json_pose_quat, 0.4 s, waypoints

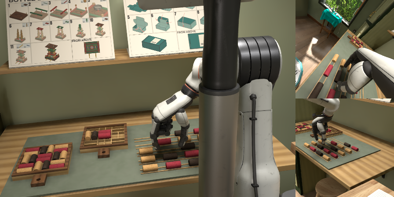R 514 39 73, 2 0 -100, 15 99 1, 41, tips 21 23 177, 21 110 178, 9 62 105, -14 57 94, -30 55 84. Base. Camera -401 340 629, 90 -23 -36, -27 -96 -6
{"arm": {"position": [0.514, 0.039, 0.073], "rotation": [0.009, 0.076, 0.997, 0.002], "gripper": 0.041, "thumb": [0.021, 0.023, 0.177], "index": [0.021, 0.110, 0.178], "middle": [0.009, 0.062, 0.105], "ring": [-0.014, 0.057, 0.094], "little": [-0.030, 0.055, 0.084]}, "base": [0.000, 0.000, 0.000]}

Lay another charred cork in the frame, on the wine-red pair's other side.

{"arm": {"position": [0.513, 0.036, 0.072], "rotation": [0.002, 0.071, 0.997, -0.002], "index": [0.021, 0.109, 0.178], "middle": [0.009, 0.061, 0.105], "little": [-0.029, 0.055, 0.084]}}
